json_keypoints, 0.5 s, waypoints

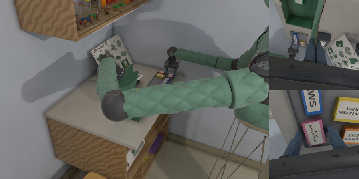R 729 -601 25, -1 0 -100, 99 11 -1, 58. L 854 -4 266, 1 -58 -82, 100 2 0, 2. Base. Camera 151 1107 1048, 40 -74 -55, -88 -48 1
{"right": {"points": [729.2, -601.5, 145.5, 689.8, -605.3, 25.7, 767.3, -596.8, 25.3]}, "left": {"points": [852.9, 65.2, 363.7, 865.5, -3.7, 265.7, 843.3, -4.2, 265.7]}, "base": [0.0, 0.0, 0.000]}

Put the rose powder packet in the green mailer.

{"right": {"points": [728.9, -602.0, 146.0, 701.8, -604.5, 26.1, 754.6, -598.7, 25.8]}, "left": {"points": [852.8, 65.7, 363.2, 864.6, -3.3, 265.1, 844.2, -3.7, 265.2]}}
